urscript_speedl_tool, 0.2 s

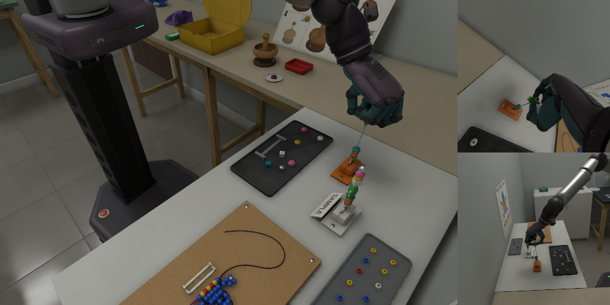R 263 334 431, 0 100 0, 70 0 -71, 3, tips 18 33 106, 18 58 108, 6 45 63, -10 42 56, -22 42 51. Camera 477, -3 68 73, 100 4 0

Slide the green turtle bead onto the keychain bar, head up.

speedl(in_tool([-0.001, 0.001, 0.006, 0.00, 0.00, 0.00]), a=5)
rq_move(255)
set_thumb([0.000, 0.000, 0.000])
set_index([0.000, 0.000, 0.000])
set_middle([0.000, 0.000, 0.000])
set_ring([0.000, 0.000, 0.000])
set_little([0.000, 0.000, 0.000])
